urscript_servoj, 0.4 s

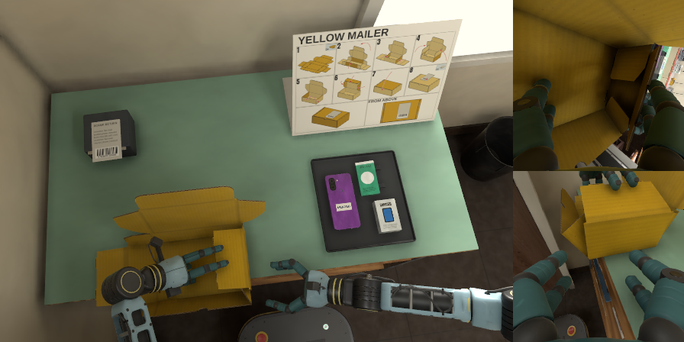R joints 16 37 -80 103 23 -2 90, 287 76 45, 27 89 -38, 96 -29 0, 73, tips 19 -45 131, 19 44 131, -19 44 131, -19 -44 131. L joints -14 19 16 102 68 -91 93, 361 242 63, 15 -70 -70, 14 -68 72, 112, tips 19 67 131, 19 -65 131, -19 -66 131, -19 66 131. Torso joints 793. Base. Camera 236 149 1104, 31 -7 -95, -17 -99 1
servoj([0.2769, 0.6481, -1.3976, 1.7893, 0.3998, -0.0351, 1.5750]) # right
rq_move(88) # right
set_thumb([0.019, -0.045, 0.131]) # right
set_index([0.019, 0.044, 0.131]) # right
set_middle([-0.019, 0.044, 0.131]) # right
set_ring([-0.019, -0.044, 0.131]) # right
servoj([-0.2504, 0.3364, 0.2730, 1.7873, 1.1856, -1.5873, 1.6236]) # left
rq_move(0) # left
set_thumb([0.019, 0.067, 0.131]) # left
set_index([0.019, -0.065, 0.131]) # left
set_middle([-0.019, -0.066, 0.131]) # left
set_ring([-0.019, 0.066, 0.131]) # left
set_torso([0.793])
set_base([0.000, 0.000, 0.0000])

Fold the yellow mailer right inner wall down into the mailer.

servoj([0.1511, 0.6267, -1.3043, 1.8226, 0.3563, -0.0774, 1.5324]) # right
set_index([0.019, 0.045, 0.131]) # right
set_ring([-0.019, -0.045, 0.131]) # right
servoj([-0.2408, 0.3248, 0.2724, 1.7337, 1.2114, -1.5782, 1.5741]) # left
set_thumb([0.019, 0.065, 0.132]) # left
set_index([0.019, -0.069, 0.130]) # left
set_middle([-0.019, -0.078, 0.124]) # left
set_torso([0.792])
set_base([0.000, 0.000, 0.0006])
